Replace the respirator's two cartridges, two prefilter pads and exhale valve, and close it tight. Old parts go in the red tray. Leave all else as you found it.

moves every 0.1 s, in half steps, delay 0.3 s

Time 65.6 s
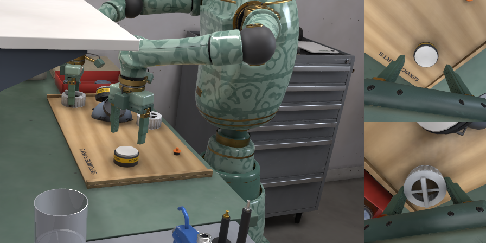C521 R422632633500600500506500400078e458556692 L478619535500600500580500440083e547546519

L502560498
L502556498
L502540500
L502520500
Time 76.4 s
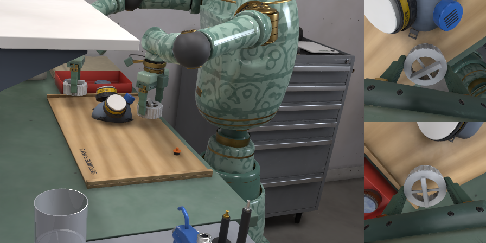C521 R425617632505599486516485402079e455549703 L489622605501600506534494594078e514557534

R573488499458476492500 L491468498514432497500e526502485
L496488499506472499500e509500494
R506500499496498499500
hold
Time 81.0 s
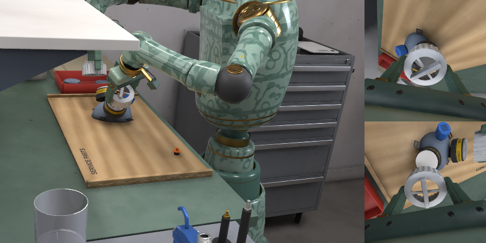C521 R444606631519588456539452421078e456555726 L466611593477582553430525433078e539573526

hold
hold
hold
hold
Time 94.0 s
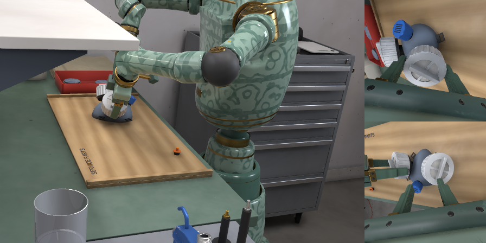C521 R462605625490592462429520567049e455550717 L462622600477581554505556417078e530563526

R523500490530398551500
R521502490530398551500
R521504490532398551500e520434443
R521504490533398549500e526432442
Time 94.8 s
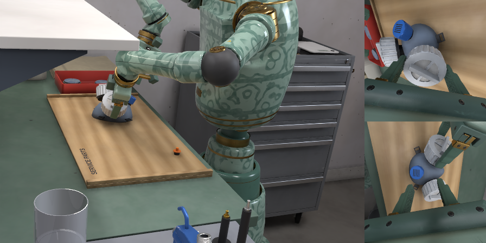C521 R470607621469591473441459431049e461524694 L462622600477581554505556417078e530563526

R515518493550400540500
R513516494547408536500e540484444
R509510496529442523500e519500470
R504504499512478510500e504506489 L502500502
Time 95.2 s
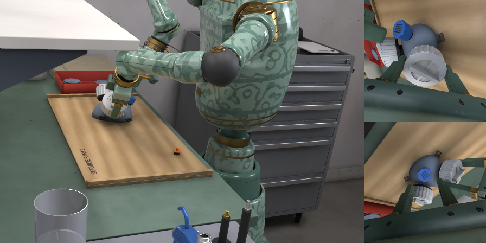C521 R473611619458589480514485402049e471514679 L462622600477581554505556417078e530563526

hold
hold
hold
hold
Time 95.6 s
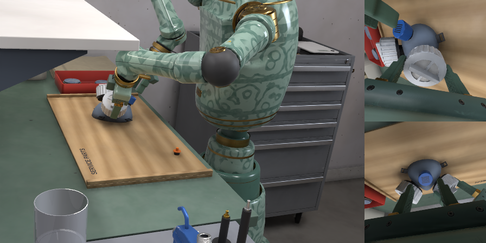C521 R474612619454587481540501408049e473514674 L462622600477581554505556417078e530563526

R493518497502502502500e494522491
R486536492507504503500e490544481
R484540491507504503500e483556487
R485532495e480550500
R489520498e485530507
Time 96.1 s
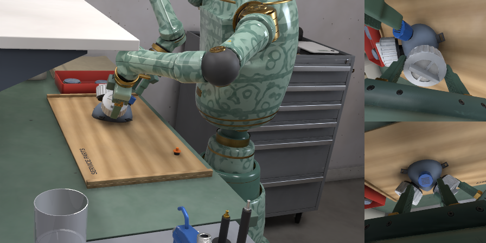C521 R473616618453587483538503408049e472519673 L462622600477581554506556417078e530563526

R496508499
R500500500
hold
hold
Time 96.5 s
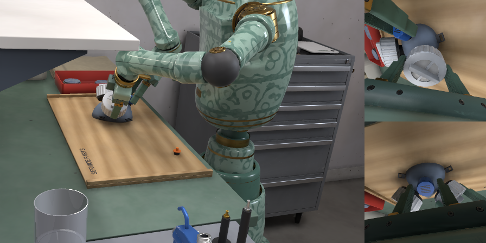C521 R470621617453587485538504407049e469526673 L462622600478581554506556417078e530563526

R500498500500500500471
hold
R500500500
hold
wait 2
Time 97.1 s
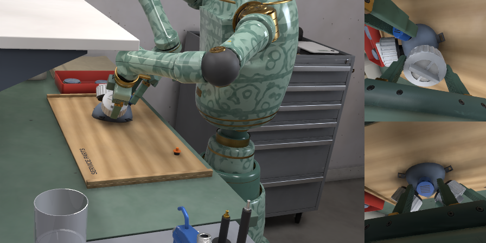C521 R470621617453587485538505407049e469526673 L462622600477581554506556418078e530563526

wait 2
R505492503
R509486504
R511480504
R511482502
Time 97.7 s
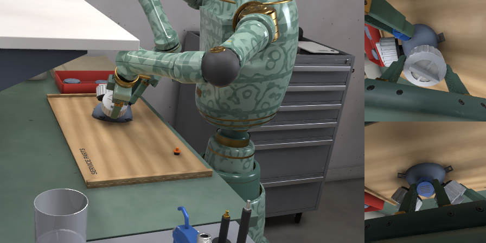C521 R471621617453587485538505407034e469526673 L462622600478581554506556418078e530563526

R509482502
R509482504
R511480504
R513478504
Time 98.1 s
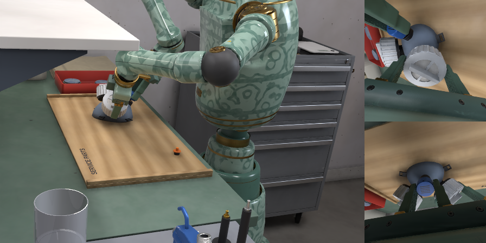C521 R472617618453587485538505407034e470523673 L462622600478581554506556418078e530563526

R509484502
hold
hold
R490452510494518489500 L500500500498500498516
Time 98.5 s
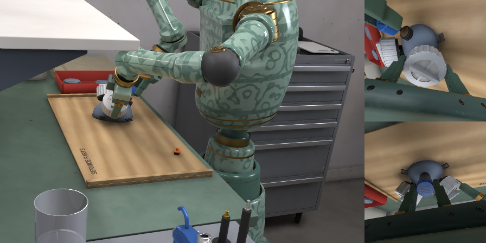C521 R475613619453587485538505407034e471520674 L462622600478581554505556418078e530563526

R480406522488538478500
R470384534485548472500
R463396541487548472500 L504494499
R443432555489548472500 L512462477
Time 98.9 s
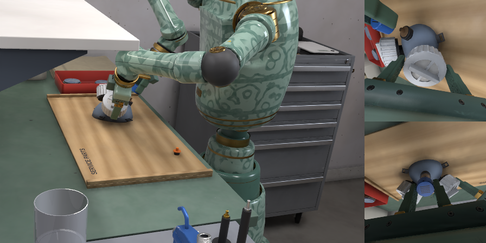C521 R473607620456589486530500405034e469515682 L462622600478582554506556417094e529563526

R422472571491550473500 L522426453500496498500
R415508581493554473500 L539406446495480485500
R421532578495554474500 L557406447491462471460
R445572557498554476500 L576424439487448464460
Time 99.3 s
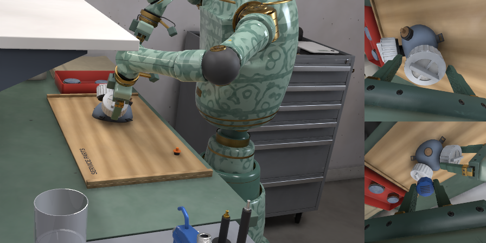C521 R464589629470595490495488401034e464512703 L464617597478582553506555417094e534559524

R471604532500552478500 L589450429485444462460
R483622519502550479500 L599474419485444464460
R487620517503546481500 L602494416484444466465
R493614516501536486500 L603508418482442469500
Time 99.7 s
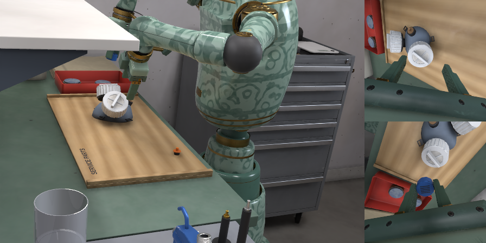C521 R450600643486599496455490411034e458524713 L476600585482589541540545420053e547550519

R496604511500526490500 L601522420480440471500
R499576504499514494500 L585554431477438476500
R500548500 L567588443476438480500
R500524500 L552608454476438482500
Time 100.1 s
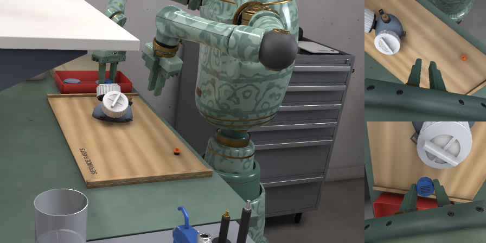C521 R447625646499600500430499429034e455542711 L496599567490597523577523440017e567547518

R500510500500498502514 L544606461477444484500
R500504500 L527566479484466491500
L509524492493488497500
L502502500
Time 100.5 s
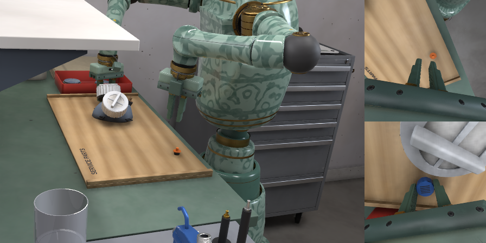C521 R447634646501600500427500432034e455546711 L510618556498600504597503478017e573549519

L502498502500500500500
hold
hold
hold
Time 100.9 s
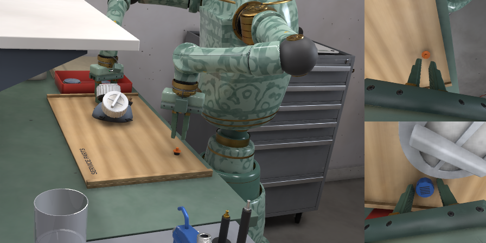C521 R447635646500600500427500431048e455547710 L512624554500600499599500488017e572550519

R500470500 L500524502
R500440500 L501548504502500502500
R500426500 L501550504
R502424500500498500500 L500536502500500500500
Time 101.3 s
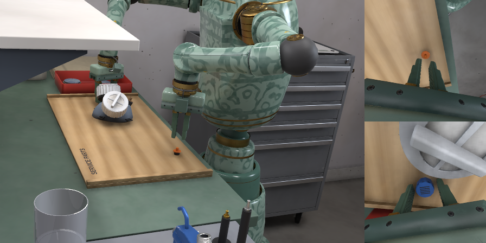C521 R447633646500600500427500431048e455545711 L512625554500600499599500488017e572550518

R507408493498482509500 L500520502
R513388483497462517500 L500508500500500500490
R518378478498452523500
R524384473500450524470 L502502500
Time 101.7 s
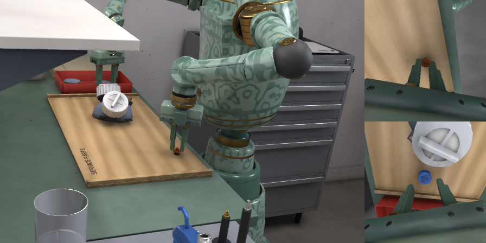C521 R447616646498600499431497428048e456534713 L512633555500600500599500488017e569552518

R543414456500448524500 L500502500500500500497
R567446435503448526500
R581478422505448528500
R583504420507450527500
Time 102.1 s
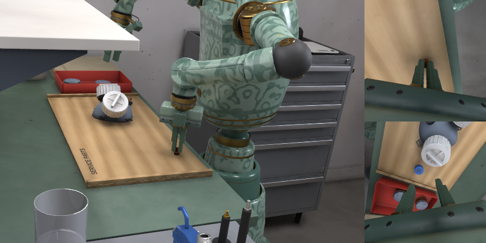C521 R453593640481598494463487408018e460517712 L512633555500600500599500488007e569552518

R567546435509452527500
R548584452511452528500
R533608468513452528500
R526608475511456526500
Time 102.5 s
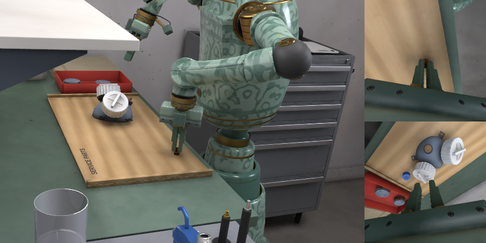C521 R469594624465593489501489401018e466512692 L512633555500600500599500488007e569552518

R516568485505474517500
R505526495501490506500
hold
hold
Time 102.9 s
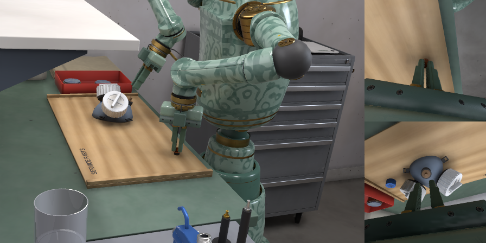C521 R474613619452587484530499405018e471520674 L512633555500600500599500488007e569552518

R500500502
hold
R496510499502500500500
R489526496502502502500
R485532495502502502500
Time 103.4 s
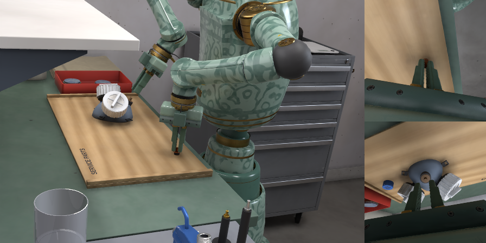C521 R474614619453587484531499405018e471520675 L512633555500600500599500488007e569552518

R487526494
R489518496
R496510499
hold
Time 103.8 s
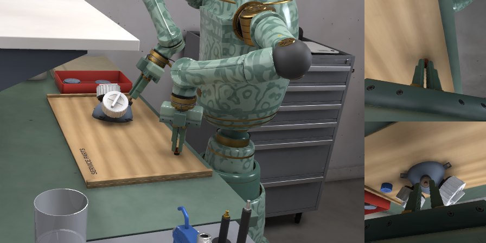C521 R471619618452587486530501405018e470524672 L512633555500600500599500488007e569552518

R500500500
hold
R500500500500500500489
hold
hold
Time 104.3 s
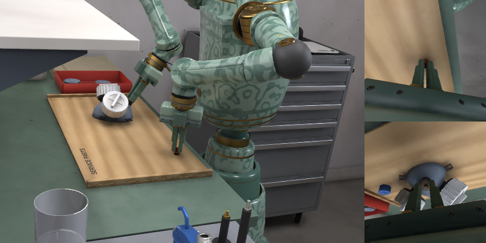C521 R471621617452587486530501405018e470525672 L512633555500600500599500488007e569552518

hold
R500500500500500500497
hold
hold
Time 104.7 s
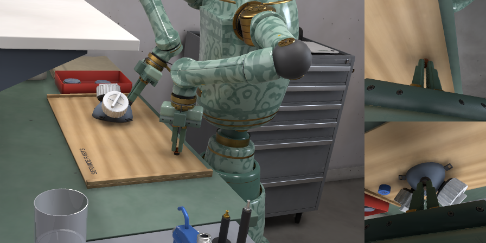C521 R471621617452587486530501405007e470525672 L512633555500600500599500488007e569552518

R502494502
R507486503
R513474506e498486511
R517468505e501484508
R513478504e503488504
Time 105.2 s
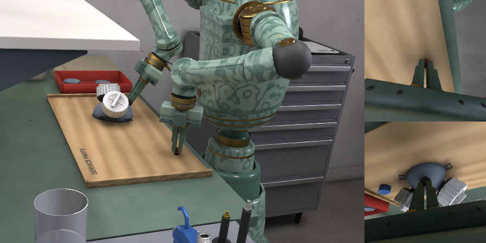C521 R471620618452587486530501405007e470524672 L512633555500600500599500488007e569552518

Re504492499
hold
hold
R486502543502502489500 L500474500
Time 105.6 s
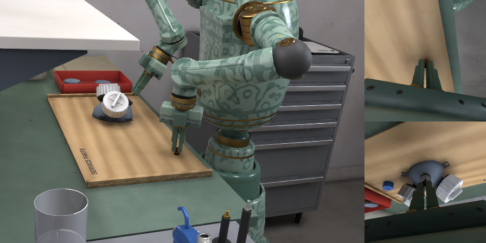C521 R474615619452587486530501405007e470522674 L512633555500600500599500488007e569552518

R474506588505506481500 L496442501498502502500
R468508614504508477500 L472416511495514507500
R469508616504508477500 L447404520494526511500
R468508612505508475500 L431402525492534514500e448490495
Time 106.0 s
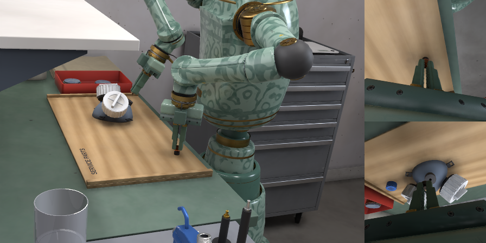C521 R471616627458590488528500404007e466521682 L512628555499600500599501487007e571551518

R468506612506508477500 L426408528490536514500e434484496
R468506614506508477500 L419422544488538514500
R470506611506508477500e502506622 L413444559486538515500
R469506609506508477500e508528631 L412468573486536515500
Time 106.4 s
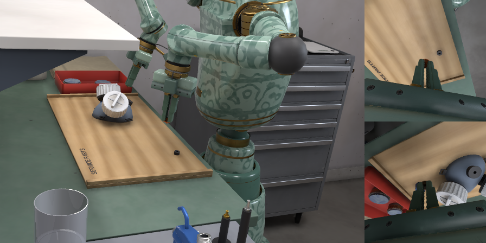C521 R465617651473596492523498403007e459520708 L499608559490599496594508466007e562548518

R468506612508508478500e515546636 L416486585486536515500
R469506616508508478500e528554631 L429496599484534513500
R471504607508508478500 L445498608484534513500
R482504568e524532563 L464504614484534513500
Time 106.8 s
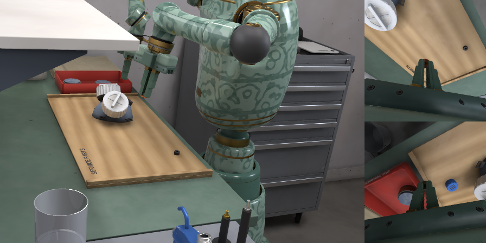C521 R457619677492600498517499401007e461525736 L479601576476597490578513439007e538546521

R494500523503502495500e509520527 L478510614484534513500
Re501508506 L492528611482534512500
R500498498 L500544608480534512500e398478606
L509560604480534512500e403464624
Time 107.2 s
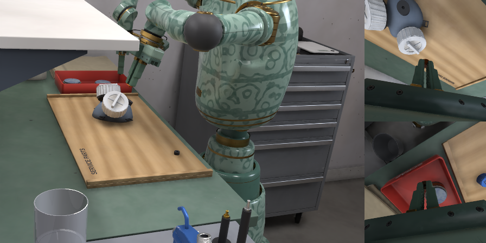C521 R454620688500600500514500401007e466532752 L472602597466593486562511422007e512544535

L512564589481530510500e420462627
L510540553489518506500e454474592
Re499494496 L507514517
hold
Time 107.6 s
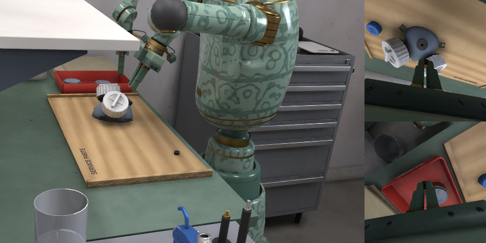C521 R454619688500600500514500401007e466533752 L473613618455588482541502409007e492538561

hold
hold
hold
hold
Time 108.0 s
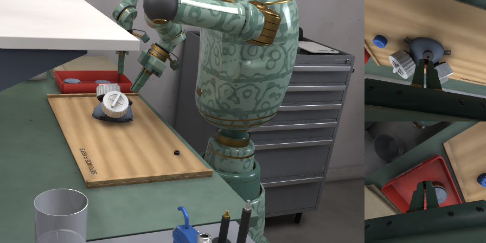C521 R454619688500600501514501401007e466532751 L474615619454587481539501408007e490537565

hold
R500500502
hold
hold
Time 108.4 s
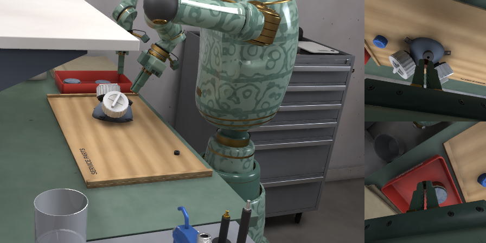C521 R454619688500600500514500401007e466532751 L474615620454587482539501408007e490537564

hold
R499518494500498500500 L503504493502502500500
R498538488 L504510487504504501500
R498554490 L499518486504504501500
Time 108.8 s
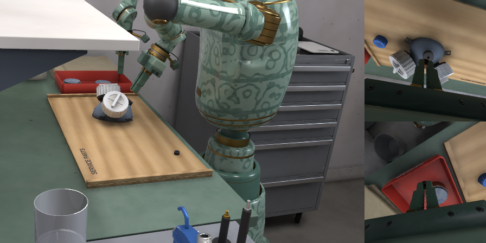C521 R454619688500600500514500401007e466532752 L474615620454587482539501408007e490537564

R499556496e488542490 L492522491
R502548502e494546499 L489520496
R500536502e499536504 L491516498
R500518500e500518502 L493512497
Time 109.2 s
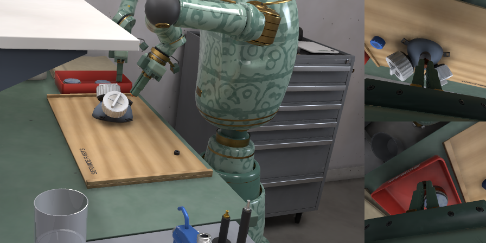C521 R454630687500600501514501401007e463538748 L473619617453587485537504407007e492539561

R502508500498500502514e500504500 L495512497
hold
R500502500500500500500
hold
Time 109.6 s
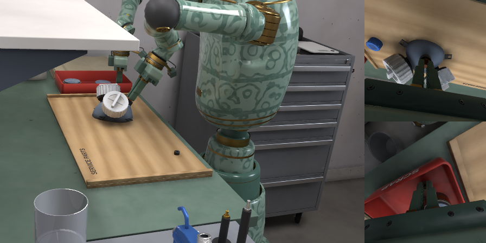C521 R454635687500600500514500401008e463543748 L472622617453587485537504407007e491542560

hold
hold
R500452500 L498504500500500500513
R499412494500504500500
R493426461500526500500
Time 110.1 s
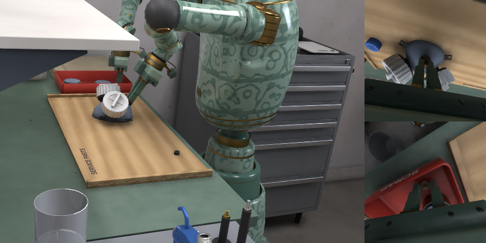C521 R454635687500600500514500401021e463543748 L472622617453587485537504407007e492542560

R488468423500550498531 L502498498
R484492403500564498500 L514474501
R486494401500568500500 L529448501502500498500
R488494405498566500500 L529450470506500487500
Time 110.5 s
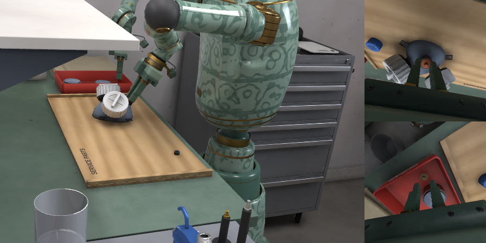C521 R453622682500600500502500400021e461537744 L472622617453587485537504407020e491542561

R488494403498566500500 L517470430507498474540
R483494399500566500500 L508482403510498468540
R485496407500560500500 L508484399512498465540
R491496443498538502500 L508482403512500465517
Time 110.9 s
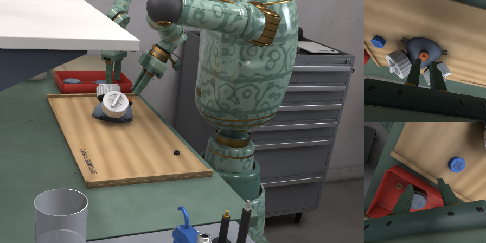C521 R450621662501600500456500410052e456541726 L476613613459590487537503407020e498536550

R498498480498516502500 L511480406510500466500
L511480406510500466500
L510482411510498468500
L506490442507498480500
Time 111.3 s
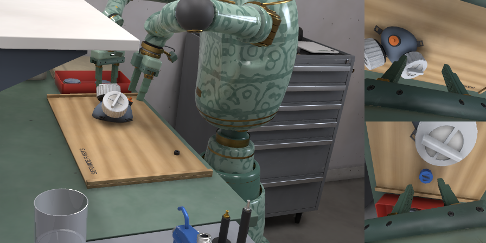C521 R447621646500600501428501431052e455543714 L477610593482598494538502408075e518534532

L504496479
R500498502
hold
L500500500
